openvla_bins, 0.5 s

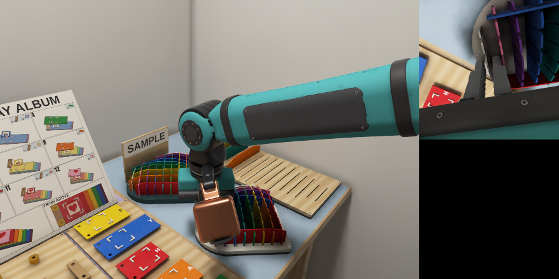R -10 175 674, -2 90 44, 100 -1 8, 12. Base. Camera 482, 3 -90 -44

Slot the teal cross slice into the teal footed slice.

132 75 127 127 145 136 28 128 128 128
